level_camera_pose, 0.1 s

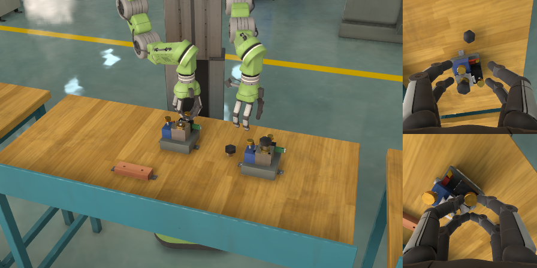R -65 875 1379, 0 100 1, 93 0 38, 18, tips 18 -15 147, 18 19 147, -18 5 143, -18 -5 142. L 146 816 1249, 0 100 0, 54 0 84, 64, tips 19 40 147, 18 -40 147, -18 -40 147, -18 40 147. Base. Camera 991, -1 57 82, 100 2 0
R484719595500600501593500538018t500500500i500500500m500500500r500500500 L536704562500600500554500584064t500500500i500500500m500500500r500500500 B500500500

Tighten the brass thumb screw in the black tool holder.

R482719595500600501599500487003t500525487i501463480m500477486r500523486 L537704562500600500554500584064m500499500
